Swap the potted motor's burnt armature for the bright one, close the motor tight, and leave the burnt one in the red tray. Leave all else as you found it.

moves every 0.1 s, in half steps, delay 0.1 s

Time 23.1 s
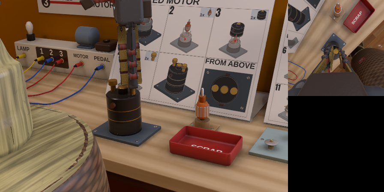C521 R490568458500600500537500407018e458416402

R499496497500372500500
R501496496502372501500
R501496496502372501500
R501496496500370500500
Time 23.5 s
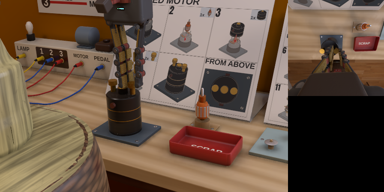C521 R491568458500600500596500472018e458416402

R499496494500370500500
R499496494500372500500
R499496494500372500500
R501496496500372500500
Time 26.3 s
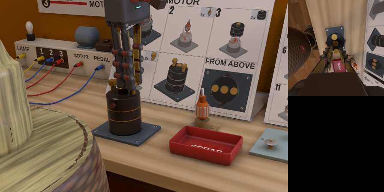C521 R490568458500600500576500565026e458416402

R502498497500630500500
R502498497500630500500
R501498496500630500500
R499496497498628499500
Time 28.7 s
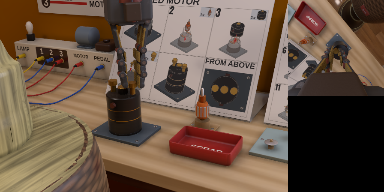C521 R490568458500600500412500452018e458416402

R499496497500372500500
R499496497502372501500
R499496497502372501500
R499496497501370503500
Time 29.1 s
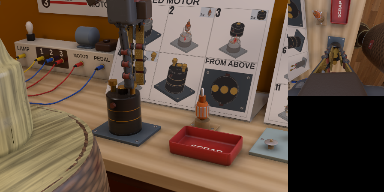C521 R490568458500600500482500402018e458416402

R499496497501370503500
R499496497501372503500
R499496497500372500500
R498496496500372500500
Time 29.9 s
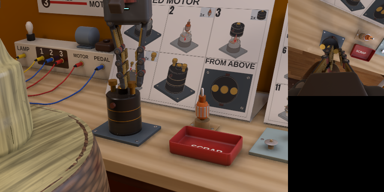C521 R490568458500600500600500504018e458416402

R499496494500370500500
R501496496500370500500
R501496496500370500500
R501496496499372502500
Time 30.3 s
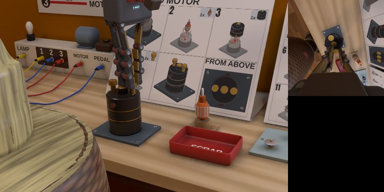C521 R490568458500600500567500574018e458416402

R501496496500372500500
R501496496500372500500
R501496496500370500500
R501496496500370500500
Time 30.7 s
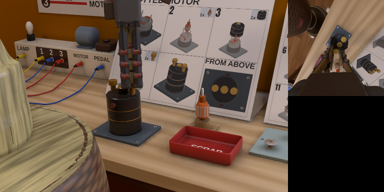C521 R490568458500600500473500596018e458416402

R501496496500380500510
R501496496500428500508
R501496496500478500500
hold
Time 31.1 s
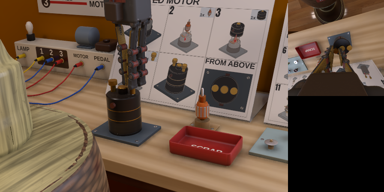C521 R490568458500600500427500569018e458416402

hold
hold
R501498498
hold
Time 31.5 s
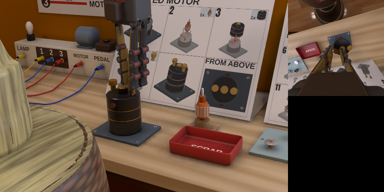C521 R490568458500600500428500570026e458416402

hold
hold
R502496497500550500500
R502496497500598500500
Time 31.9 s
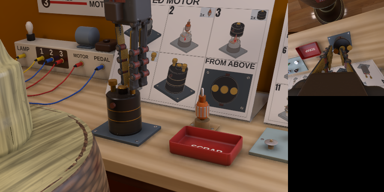C521 R490568458500600500436500577026e458416402

R501498498500624500500
R499498497500624500500
R499498497500624500500
R499496497500624500500
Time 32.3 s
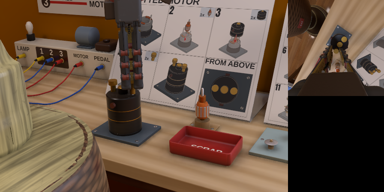C521 R490568458500600500517500599026e458416402

R499496497500624500500
R501496498498626499500
R502498497498626499500
R501498498500624500500
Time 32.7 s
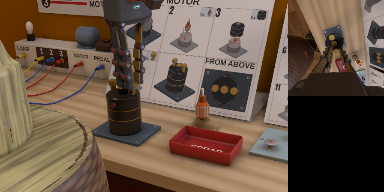C521 R490568458500600500586500551026e458416402

R501498496500624500500
R501496496500624500500
R501496496498624499500
R501496498498624499500
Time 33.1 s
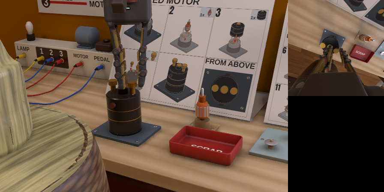C521 R490568458500600500594500467026e458416402

R501498498500626500500
R501498498500626500500
R499498497500624500500
R499496497500624500500
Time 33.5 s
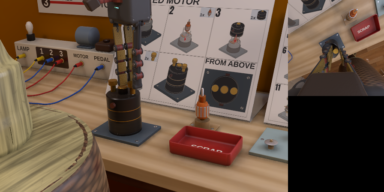C521 R490568458499600500536500407026e458416402

R499496497500624500500
R502496497498616499488
R501498498498570499500
R501498498500514500500
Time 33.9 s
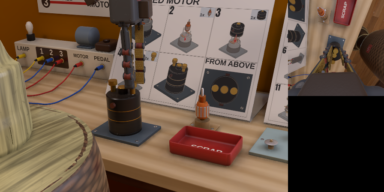C521 R491568458500600500466499406026e458416402

R499498497502450501500
R501496496502404501500
R501496496502380501500
R499496497500376500500
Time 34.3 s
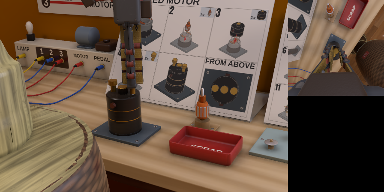C521 R490568458499600500517500401018e458416402

R499496497500376500500
R501496496502374501495
R501496496502374501500
R501496496500376500500
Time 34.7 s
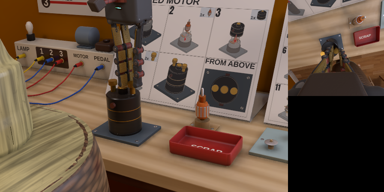C521 R491568458500600500586501449018e458416402

R501496496500376500500
R501496496500376500500
R501496496500374500500
R501496496500374500500
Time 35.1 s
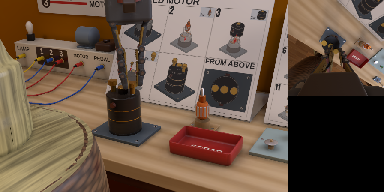C521 R490568458500600500594500533018e458416402

R501496496500374500500
R501496496500376500500
R501494496500376500500
R501494496500376500500
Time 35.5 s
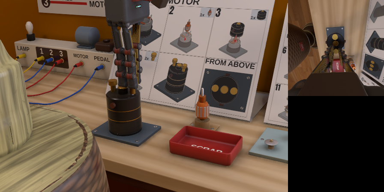C521 R490568458500600500536500593018e458416401

R501494496500374500500
R501496496500374500500
R501496496500376500500
R501496496500384500500
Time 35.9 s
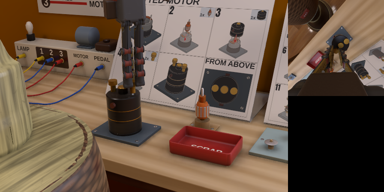C521 R490567458500600500452500587018e458416401

R501496496500424500500
R501496496499468502500
hold
hold
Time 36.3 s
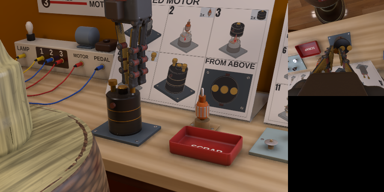C521 R490567458499600500425499566018e458416401

R501478498500524500500
R501460503500550500500
R496456524501578498500
R490468549498596499500
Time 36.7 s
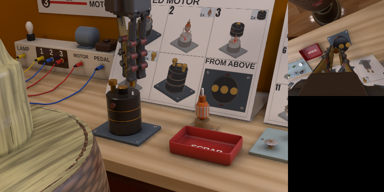C521 R490561460500600501448499585018e456414398

R484484576498610499500
R482494592500616500500
R480504588500618500500
R483508581502618501500
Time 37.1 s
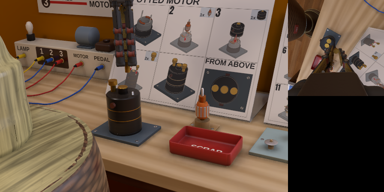C521 R487560477500600499524501597018e456417409

R485522567503618499500
R487538554503622499500
R492558536501624498500
R495574521501624498500
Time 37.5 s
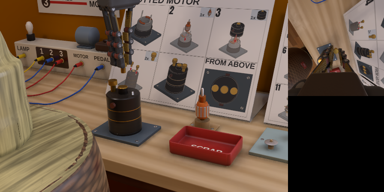C521 R484566488500600499582501557018e458422418

R500588507503622499500
R499594497503620499500
R501580496503598499500
R499558494501568498500
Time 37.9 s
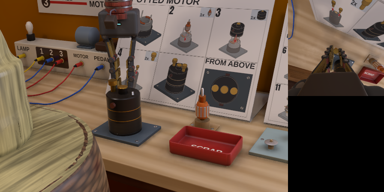C521 R483586491500600499596500470018e462433431

R501536496501536498500
R502526494
R501514496502502501500
hold
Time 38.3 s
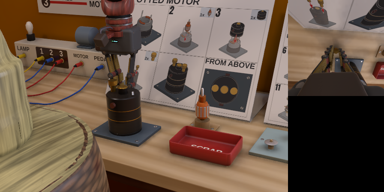C521 R483592490500600500590500456018e463436434

R501498498
hold
hold
R501498498500500500514
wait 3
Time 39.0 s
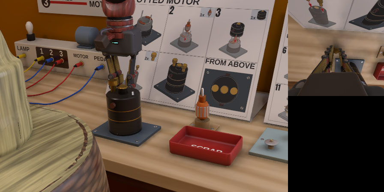C521 R483593490499600500590500456018e463437435

hold
hold
hold
hold
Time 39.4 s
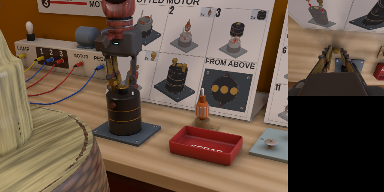C521 R483593490499600500590500456032e463437435

hold
hold
R501472498500530500500
R501446498500564500500
R501420498501596498500
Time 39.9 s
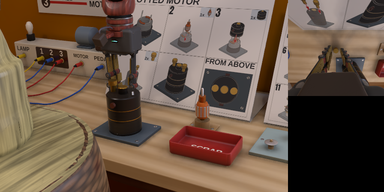C521 R484588491500600500579500439032e462434432

R500412493498614499500
R500408493498622499500
R500412490500624500500
R497426476500624500500
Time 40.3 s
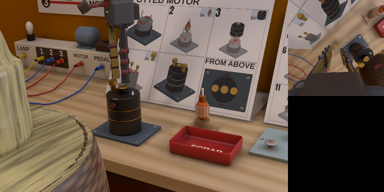C521 R483571489500600500509500400032e458425422

R496440461499626502500
R492460441499626502500
R490474427499624502500
R488488416498622499500
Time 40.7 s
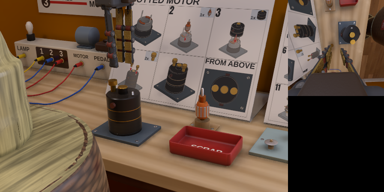C521 R482562479500600501430500429032e455418410

R487496413498620499500
R490510430497606501500
R493520457499588502500
R498530479497568501500
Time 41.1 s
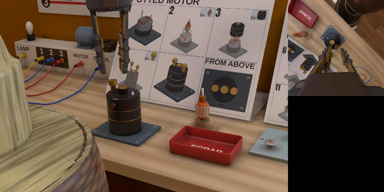C521 R480564466499600500400499495032e453415402

R500532493498552499500
R499520497500530500500
hold
hold
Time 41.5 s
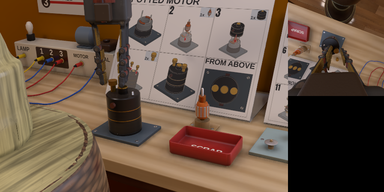C521 R480569465499600500402499520032e454417405

hold
hold
R501498498500498500477
R501498498500496500500
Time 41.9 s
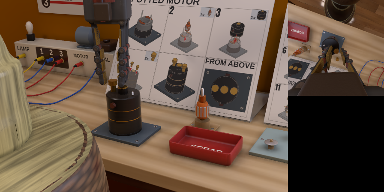C521 R479568465499600500402499520032e454417405

R501498498500492500500
R499496497500484500500
R501496496500444500500
R501496496500402500500
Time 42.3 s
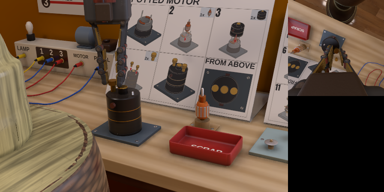C521 R479569465499600500400499503019e454417405

R503496495500376500500
R502496497502370501500
R502496497502370501500
R502496497502372501500
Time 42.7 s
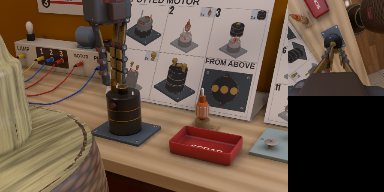C521 R479569465499600500426500433017e454417405

R502496497500370500500
R502496497500370500500
R502496497500370500500
R502496497502370501500
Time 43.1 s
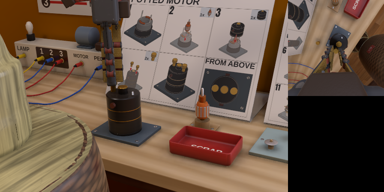C521 R479569465500600500517500401017e454417405

R502496497502370501500
R502496497502372501500
R502496497500372500500
R502496497502370501500
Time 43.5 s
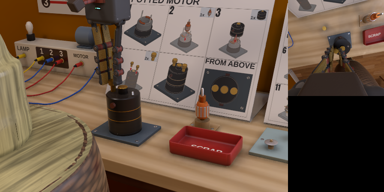C521 R479569465500600500587500452017e454417405

R502496497502370501500
R502496497502370501506
R502496497500372500500
R502496497500372500500
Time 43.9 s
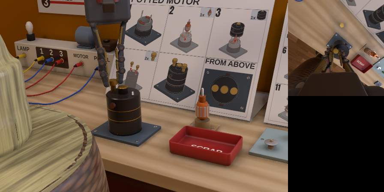C521 R479568465500600500592500539017e454417405

R502496497500372500500
R502496497500370500500
R502496497500370500500
R502496497500370500500
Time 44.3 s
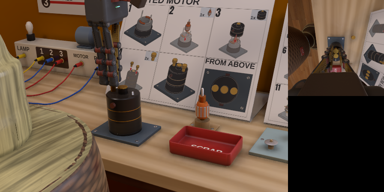C521 R479568465500600500538500593018e454417405

R502496497500372500500
R502496497500372500500
R502496497500372500500
R503496495500380500510
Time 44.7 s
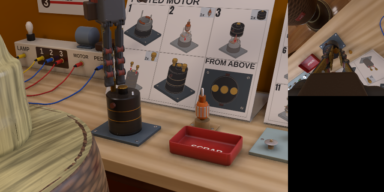C521 R479568465500600500442500582018e454417405

R503496495500426500508
R503496495500476500500
R503496495500502500500
hold
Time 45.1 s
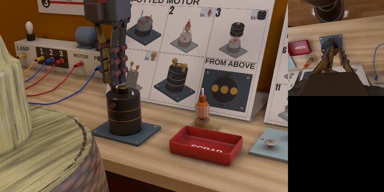C521 R480568465500600500420500560022e454417405

hold
R498498499500502500500
hold
hold
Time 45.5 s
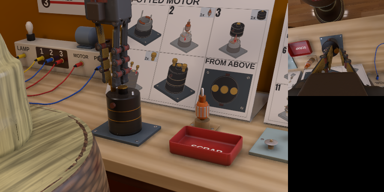C521 R480568465500600500420500560026e454417405

hold
R501496496500550500500
R499496497500600500500
R501496498500626500500
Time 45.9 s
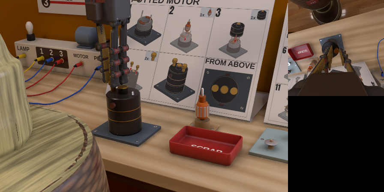C521 R479568465500600500444500583026e454417405

R501498498500628500500
R502498497498628499500
R499498497498630499500
R499496497499630497500
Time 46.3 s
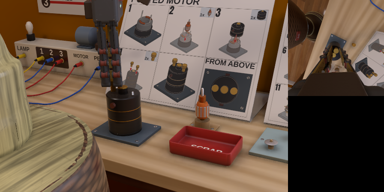C521 R480568465500600500529500596026e454417405

R499496497501628498500
R501496496500628500500
R502496497500628500500
R501498498500630500500
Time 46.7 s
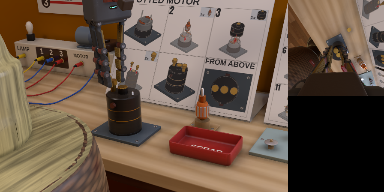C521 R480568465500600500593500537026e454417405

R501498498500628500500
R499498497500628500500
R499496497500628500500
R499496497500630500500
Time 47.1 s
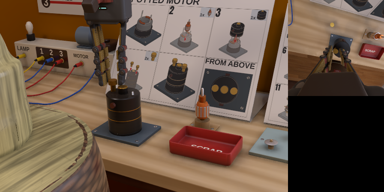C521 R480568465500600500592500461026e454417405

R501496496500630500500
R501498496498628499500
R499498497500628500500
R499496497500628500500
